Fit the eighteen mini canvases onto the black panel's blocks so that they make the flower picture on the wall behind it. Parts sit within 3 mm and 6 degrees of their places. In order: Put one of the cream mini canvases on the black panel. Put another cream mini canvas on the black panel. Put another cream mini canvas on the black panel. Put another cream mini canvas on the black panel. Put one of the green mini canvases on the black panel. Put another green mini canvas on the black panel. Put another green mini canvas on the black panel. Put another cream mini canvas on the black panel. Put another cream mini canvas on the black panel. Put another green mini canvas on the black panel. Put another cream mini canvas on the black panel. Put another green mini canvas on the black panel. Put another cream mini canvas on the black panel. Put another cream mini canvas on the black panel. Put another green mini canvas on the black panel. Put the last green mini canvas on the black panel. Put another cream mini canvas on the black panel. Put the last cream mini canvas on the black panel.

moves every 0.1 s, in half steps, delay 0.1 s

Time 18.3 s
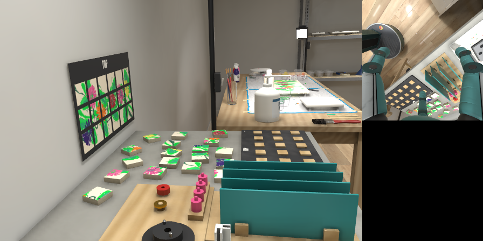C515 R597539369500600500401500489148t500416653i573542653m427542653e623462412

hold
R496500502500502500500t500506500i495497500m505497500
R492502506500506500500t500512500i490494500m510494500
R481504515502512502500t500511500i490494500m510494500
R469506523504520502500t500509500i491495500m509495500
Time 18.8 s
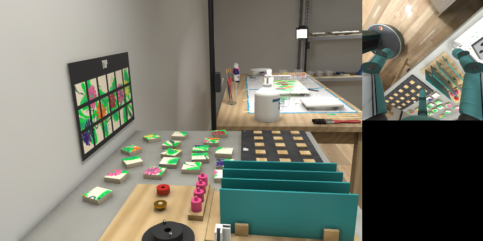C515 R595539370500600500400500492134t500425653i565538653m435538653e622462413

R457510532504528502500t500506500i491495500m509495500
R448516544506534502500t500505500i491495500m509495500
R444516552506538502500t500505500i491495500m509495500e476558539
R446514556506538500500t500507500i491495500m509495500e484576547
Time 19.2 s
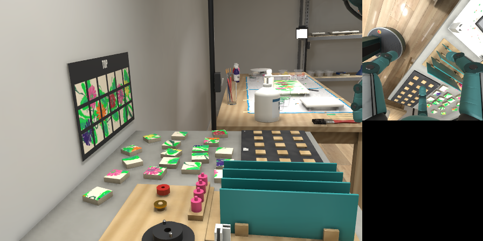C515 R586542378499600505401498514112t500433653i555531653m445531653e618465418

R449514558506538500500t500508500i491495500m509495500
R443518574508548500500t500508500i490494500m510494500
R434518593508558500500t500508500i490494500m510494500
R437522613506564500500t500508500i490494500m510494500
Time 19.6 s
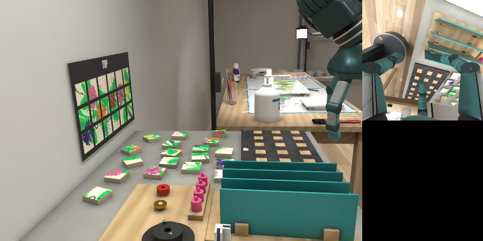C515 R574545393501600510411497546089t500442653i544525653m456525653e614477428

R443520622504566498500t500508500i496497500m504497500
R456520626504564498500t500509500i496498500m504498500
R464518629504562498500i499499500m501499500
R478518627502560498500t500506499i490494498m510494498
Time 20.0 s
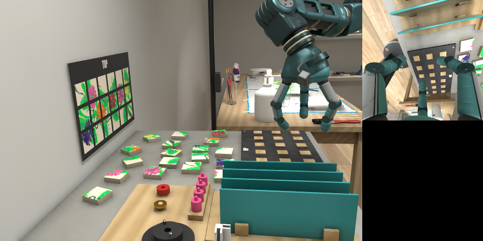C515 R563549419508599511442496581071t500453653i537521653m463521653e611492446

R488514626500558498500t500501500i499499500m501499500
R501512624500556498500t500503499i498499499m502499499
R509510622500554500500t500503500i504502500m496502500
R519510621498550502500
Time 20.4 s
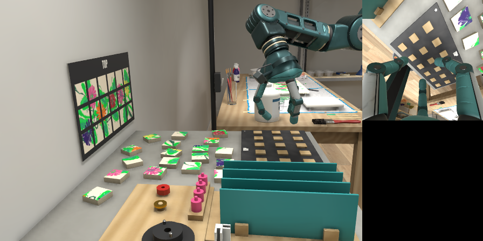C515 R562552446513599506482497598063t500457652i533519652m467519652e615505465

R527508617498548504500
R535504612498546504500
R543502608498546506500
R550502600500542506500
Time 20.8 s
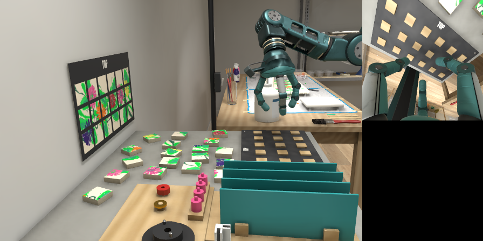C515 R568554470511599499517499598065t500459652i535520652m465520652e625517479

R552500592502538508500
R553498580502534508500
R551498568502528508500
R546496556504524508500
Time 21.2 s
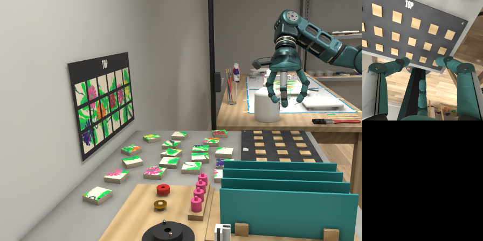C515 R580554489504600497544501590065t500459652i535520652m465520652e639526487

R540496546504520508500
R534496536504514506500
R527498527504510504500
R517498519502508504500
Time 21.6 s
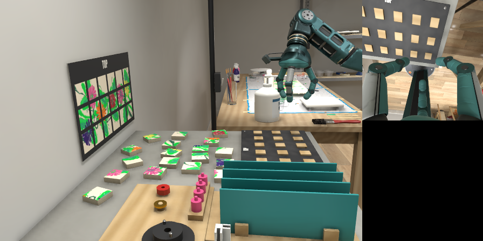C515 R588553498498600499555502583065t500459652i535520652m465520652e648530490

R511500513502506502500
R506498506
hold
R500500500
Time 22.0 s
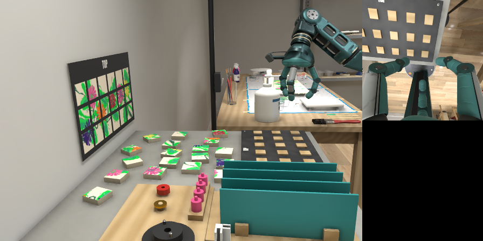C515 R590552501496600500558502581065t500459652i535520652m465520652e651532490

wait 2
R500494500e500494500
R500482500e500484500
R500476500e500476500
R500484500e502482500
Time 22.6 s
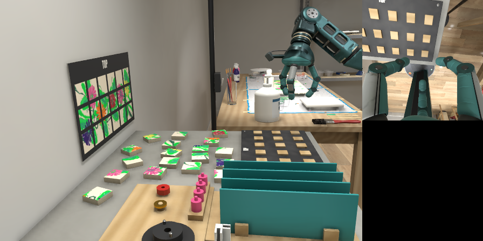C515 R590551501497600500558502581065t500459652i535520652m465520652e651530490

hold
hold
hold
hold
hold
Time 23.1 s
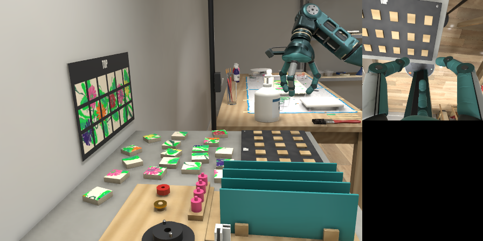C515 R590549501497600500558502581065t500459652i535520652m465520652e651528490

B503500505
B508500515
B514500527
R494502496 B520501538
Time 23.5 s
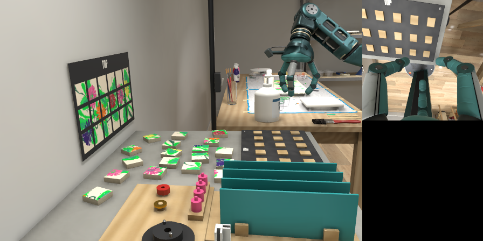C515 R588548498496600500556502583065t500459652i535520652m465520652e650528489

B526501547
B531501555
R498500498 B535502562
B538502570
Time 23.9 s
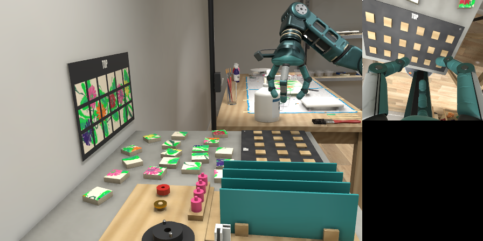C515 R574549479497600499543502590065t500459652i535520652m465520652e638528480

B540503574
R500500496 B542503577
B544503580
B545503580
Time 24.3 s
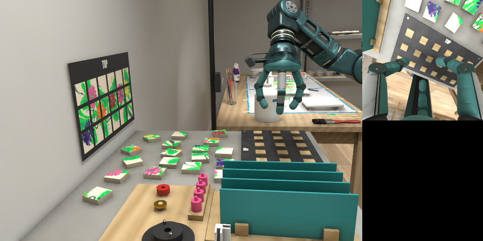C515 R560549446497600498522502598065t500459652i535520652m465520652e622528462

B544504580
B542503577
B540503572
B537503566
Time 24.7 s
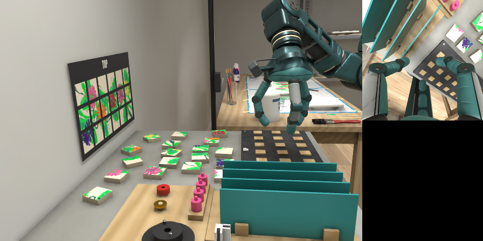C515 R552549409498600498499502600065t500459652i535520652m465520652e609528439

B534502561
B530502552
R500500502 B524502543
B519501534
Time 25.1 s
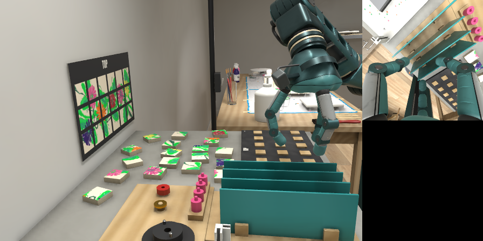C515 R553549380498600498481502598065t500459652i535520652m465520652e603528420

R502498504 B513501523
R502496506 B508501514
R500498506 B503501503
B503501493
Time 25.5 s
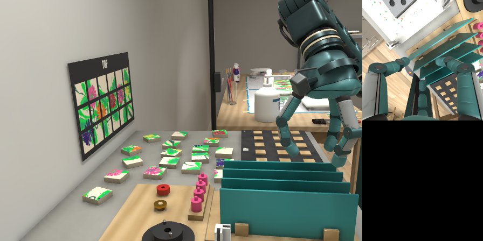C515 R554549371498600498475502597065t500459652i535520652m465520652e601528411

B506501485
B510501476
B514500465
B518500456
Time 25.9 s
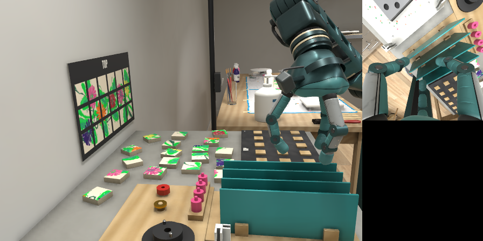C515 R549548374498600497480502598065t500459652i535520652m465520652e599528411

R498500500 B521500449
R498500502 B524499441
B526499432
B529498426
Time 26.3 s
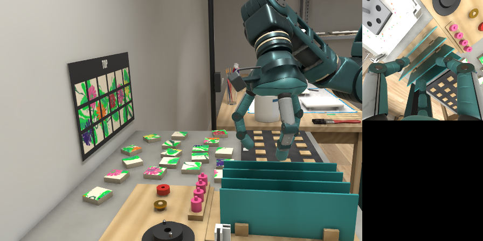C515 R534549381497600498494502600065t500459652i535520652m465520652e590528411

B531498422
B533498417
B534497415
R500500502 B536497411
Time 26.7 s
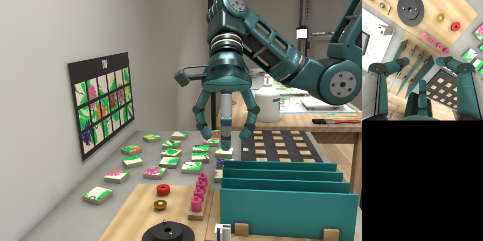C515 R515549396497600498516502599065t500459652i535520652m465520652e577528413

B536497411
B536496412
R500500502 B536496412
B535496416
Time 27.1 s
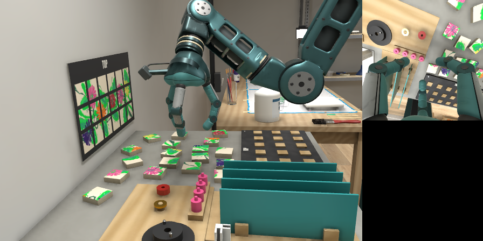C515 R498549420497600499541502591065t500459652i535520652m465520652e562528420

B534497420
B532497424
R500500500 B530497428
B528497433
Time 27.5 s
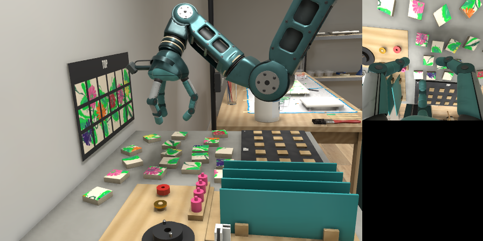C515 R488549444497600500561502579065t500459652i535520652m465520652e550528429

B526497441
B523498449
B520498457
B517498463
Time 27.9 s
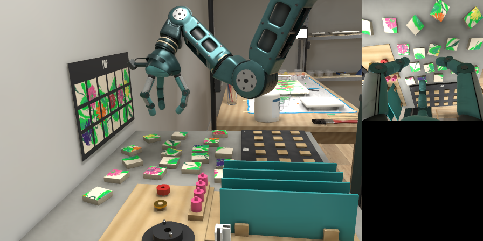C515 R484549463497600500574502567065t500459652i535520652m465520652e542528438

R502498498 B513498470
B510499479
R500500498 B506499487
R500500496
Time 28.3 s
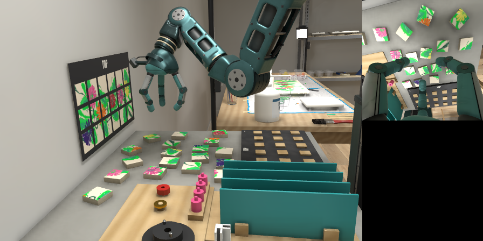C515 R483549472497600501579502561065t500459652i535520652m465520652e539528443

hold
hold
hold
hold
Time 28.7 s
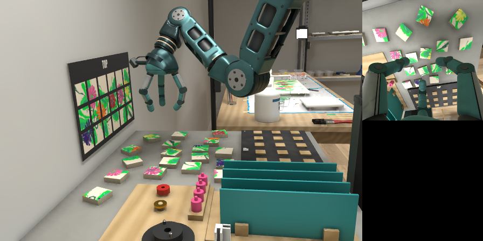C515 R483549472497600501580502561065t500459652i535520652m465520652e538528444

hold
hold
hold
R502500502 B500500500
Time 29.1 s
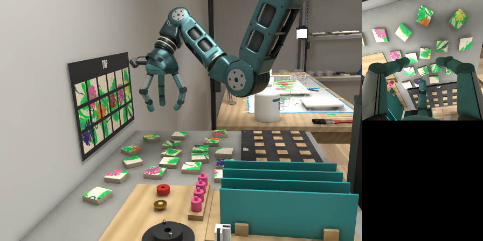C515 R483549472497600501580502560065t500459652i535520652m465520652e538528444

R504502510500506500500
R505506524500516500500
R508514546498528500500
R513520571498540498500
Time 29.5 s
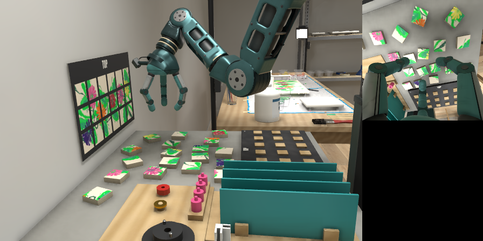C515 R484550476497600501584502554065t500459652i535520652m465520652e539528444

R518528593498554498500
R519536607500562498500
R521556609500564498500
R520574603500560498500
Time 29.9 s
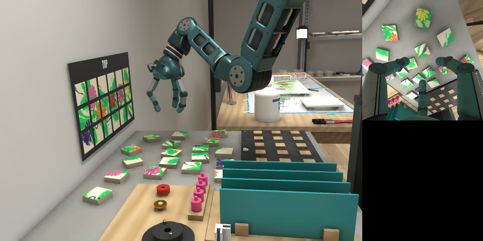C515 R488557496499600500599501517065t500459652i535520652m465520652e541527449

R518588591502552498500
R515592575502544498500
R510576552502532500500
R507550532502520500500
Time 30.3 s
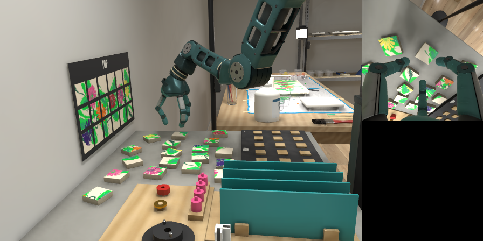C515 R492575514500600499598499480065t500459652i535520652m465520652e542525454

R503526516502510500500
R500510504
hold
hold
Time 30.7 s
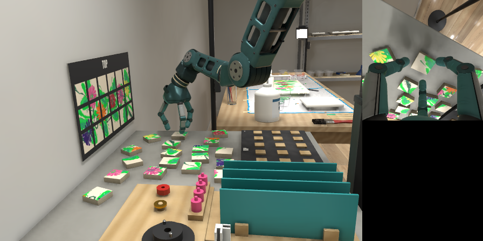C515 R492580517500600499596500474065t500459652i535520652m465520652e542524456

hold
R500510500502500500500
R498520502
R498526502
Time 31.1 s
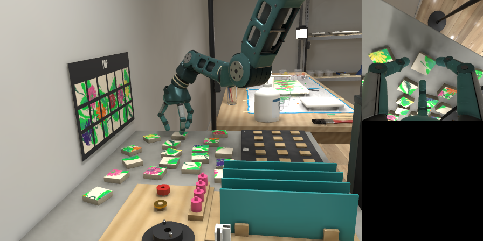C515 R492581517500600500596500474065t500459652i535520652m465520652e542524455

R498524502
R500518500
R500512500
hold
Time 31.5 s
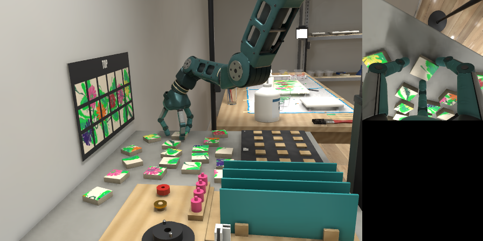C515 R492586517500600500596500474065t500459652i535520652m465520652e542524456

hold
hold
Rt500505500i496498500m504498500
hold
Rt500505500
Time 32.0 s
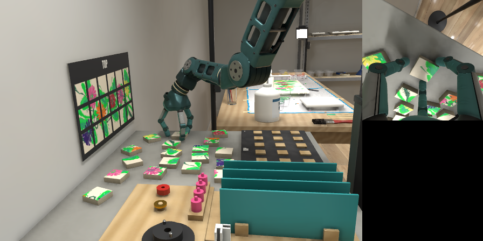C515 R492586517500600500596500474064t500460652i535520652m465520652e542524456

Rt500505500i496498500m504498500
Rt500501500i498499500m502499500
Rt500504498i493496498m507496498
Rt500508497i487492496m513492496
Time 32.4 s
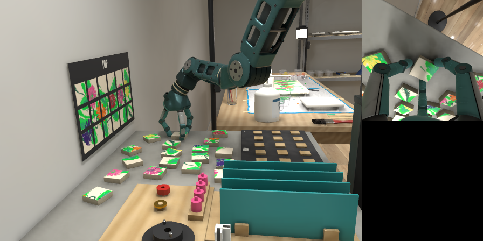C515 R492586517500600500596500474055t500466652i532519652m468518652e542524456

Rt500511496i484490494m516491494
Rt500508498
Rm516491494
R500494500
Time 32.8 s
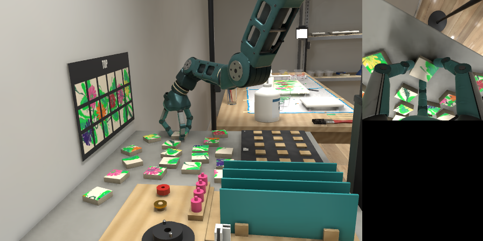C515 R492586517500600500596500474050t500472650i531518652m469518652e542524456

R500484500i484491495
R508470496t500505498
R519456489500498500500
R541452474
